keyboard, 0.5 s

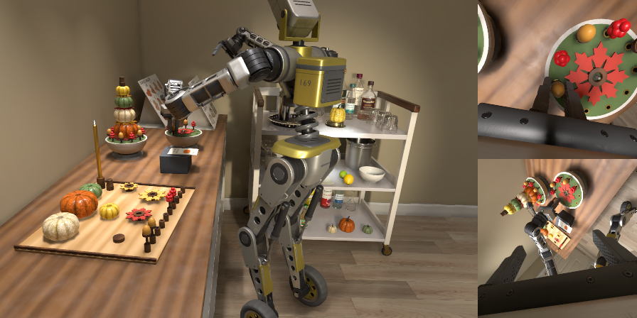R -76 125 1757, -45 65 -62, 65 71 28, 110. L -287 416 1518, -10 98 16, 85 0 53, 21. Base. Camera 520, 1 34 94, 100 -4 0

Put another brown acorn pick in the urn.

L> z11
